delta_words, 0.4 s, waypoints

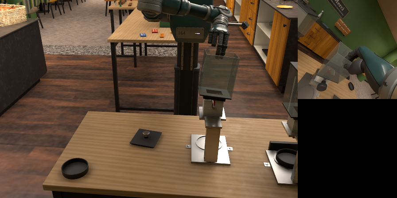R 261 368 1097, -22 83 -51, -9 -54 -84, 0, tips 15 42 123, 24 53 125, 6 54 126, -10 43 56, -22 41 51. Base. Camera 749, -1 45 89, 100 2 0

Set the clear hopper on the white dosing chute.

R left 13 up 1 near 12 tipaway 4 tipright 5t509544469i493475485m497471478r500500500l500500500 B500500500
